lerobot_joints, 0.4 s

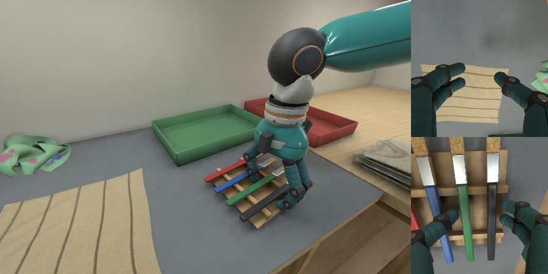R joints 56 68 -67 117 73 -78 -128, 357 -256 29, -4 -1 -100, -98 -17 4, 56, tips 0 -37 145, 12 36 147, -12 36 147. L joints 80 70 -73 101 -88 82 48, 464 277 155, 0 -1 -100, 100 0 0, 39, tips 0 29 145, 12 -27 146, -12 -27 146. Torso joints 485. Base. Head -25 30. Camera 190 -38 287, 78 -37 -50, -42 -91 0
{"right_j1.pos": 55.9, "right_j2.pos": 67.9, "right_j3.pos": -66.9, "right_j4.pos": 117.3, "right_j5.pos": 72.9, "right_j6.pos": -78.4, "right_j7.pos": -127.9, "right_grip.pos": 45, "right_thumb_x.pos": 0.0, "right_thumb_y.pos": -37.3, "right_thumb_z.pos": 145.3, "right_index_x.pos": 11.5, "right_index_y.pos": 36.0, "right_index_z.pos": 146.9, "right_middle_x.pos": -11.5, "right_middle_y.pos": 36.0, "right_middle_z.pos": 146.9, "left_j1.pos": 80.1, "left_j2.pos": 70.4, "left_j3.pos": -73.5, "left_j4.pos": 101.1, "left_j5.pos": -88.0, "left_j6.pos": 81.5, "left_j7.pos": 47.7, "left_grip.pos": 31, "left_thumb_x.pos": 0.0, "left_thumb_y.pos": 29.1, "left_thumb_z.pos": 145.4, "left_index_x.pos": 11.5, "left_index_y.pos": -27.3, "left_index_z.pos": 146.3, "left_middle_x.pos": -11.5, "left_middle_y.pos": -27.3, "left_middle_z.pos": 146.3, "t1.pos": 485.3, "forward.pos": 0.0, "left.pos": 0.0, "turn_left.pos": 0.0, "pan.pos": -25.0, "tilt.pos": 30.1}

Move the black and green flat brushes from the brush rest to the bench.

{"right_j1.pos": 55.9, "right_j2.pos": 67.9, "right_j3.pos": -66.9, "right_j4.pos": 117.4, "right_j5.pos": 72.9, "right_j6.pos": -78.4, "right_j7.pos": -127.9, "right_grip.pos": 32, "right_thumb_x.pos": 0.0, "right_thumb_y.pos": -28.8, "right_thumb_z.pos": 145.3, "right_index_x.pos": 11.5, "right_index_y.pos": 27.1, "right_index_z.pos": 146.9, "right_middle_x.pos": -11.5, "right_middle_y.pos": 27.1, "right_middle_z.pos": 146.9, "left_j1.pos": 80.1, "left_j2.pos": 70.4, "left_j3.pos": -73.5, "left_j4.pos": 101.1, "left_j5.pos": -88.0, "left_j6.pos": 81.5, "left_j7.pos": 47.7, "left_grip.pos": 31, "left_thumb_x.pos": 0.0, "left_thumb_y.pos": 29.4, "left_thumb_z.pos": 145.4, "left_index_x.pos": 11.5, "left_index_y.pos": -27.7, "left_index_z.pos": 146.4, "left_middle_x.pos": -11.5, "left_middle_y.pos": -27.7, "left_middle_z.pos": 146.4, "t1.pos": 485.3, "forward.pos": 0.0, "left.pos": 0.0, "turn_left.pos": 0.0, "pan.pos": -24.9, "tilt.pos": 30.1}
